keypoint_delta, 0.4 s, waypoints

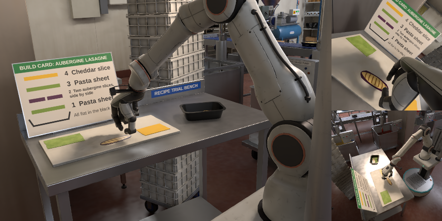R -178 454 1159, 0 100 1, -58 -1 81, 14, tips 25 42 155, 24 92 157, 9 62 105, -14 57 94, -30 55 84. Camera 1387, -1 31 95, 100 5 0

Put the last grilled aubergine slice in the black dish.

R500524501496501504501500497t500500500i500500500m500500500r500501499l500500500
